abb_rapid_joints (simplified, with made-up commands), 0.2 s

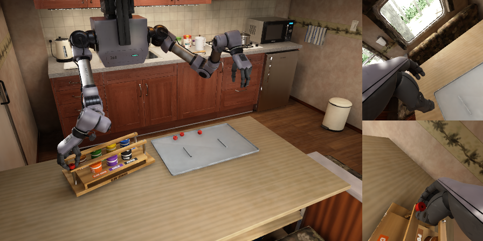R joints 27 0 77 -37 -97 76, 549 -379 964, 0 0 -100, 12 -99 0, 18, tips 14 29 124, 22 64 125, 5 61 125, -12 43 56, -28 40 51. L joints 34 44 109 45 -101 14, 539 459 1214, 0 1 -100, -100 -1 0, 66, tips 15 -6 125, 24 -88 125, 5 -87 126, -11 -40 66, -27 -38 59. Torso joints 789. Base. Camera 1556 -329 1673, -80 37 -48, 42 91 1
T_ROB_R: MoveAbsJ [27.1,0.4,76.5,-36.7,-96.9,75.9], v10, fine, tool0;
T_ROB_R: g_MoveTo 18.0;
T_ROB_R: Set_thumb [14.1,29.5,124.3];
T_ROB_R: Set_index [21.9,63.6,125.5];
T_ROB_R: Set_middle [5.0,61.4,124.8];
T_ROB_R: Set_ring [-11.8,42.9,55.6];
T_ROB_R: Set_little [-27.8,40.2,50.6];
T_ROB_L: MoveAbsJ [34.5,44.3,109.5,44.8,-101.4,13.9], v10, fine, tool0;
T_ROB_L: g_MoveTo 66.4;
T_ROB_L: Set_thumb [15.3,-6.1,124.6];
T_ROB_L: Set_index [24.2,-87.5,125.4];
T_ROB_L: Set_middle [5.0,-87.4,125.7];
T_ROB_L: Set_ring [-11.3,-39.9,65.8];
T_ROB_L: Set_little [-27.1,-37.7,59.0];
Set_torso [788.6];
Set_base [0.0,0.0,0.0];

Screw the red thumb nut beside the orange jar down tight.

T_ROB_R: MoveAbsJ [30.5,-0.2,70.9,-38.0,-101.7,86.1], v150, fine, tool0;
T_ROB_R: g_MoveTo 18.7;
T_ROB_R: Set_thumb [14.1,28.5,124.3];
T_ROB_R: Set_index [21.9,64.1,125.5];
T_ROB_R: Set_middle [5.0,61.8,124.7];
T_ROB_R: Set_ring [-11.6,42.6,55.9];
T_ROB_R: Set_little [-27.5,39.9,51.0];
T_ROB_L: MoveAbsJ [34.5,44.3,109.4,44.9,-101.5,13.9], v10, fine, tool0;
T_ROB_L: Set_thumb [15.3,-5.9,124.4];
T_ROB_L: Set_index [24.5,-88.1,125.4];
T_ROB_L: Set_middle [5.0,-87.5,124.9];
T_ROB_L: Set_ring [-11.6,-40.0,65.0];
T_ROB_L: Set_little [-27.1,-37.8,59.1];
Set_base [0.0,-0.1,0.0];
